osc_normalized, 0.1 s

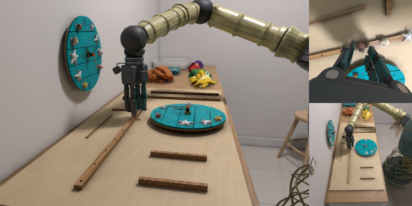R 790 -128 63, 0 0 -100, -70 -71 0, 36. Base. Camera 775 709 317, -6 -96 -28, -100 6 -1

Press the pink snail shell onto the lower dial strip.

[0.016, -0.019, -0.043, 0.000, 0.000, 0.000, 0.36, 0.000, 0.000, 0.000]
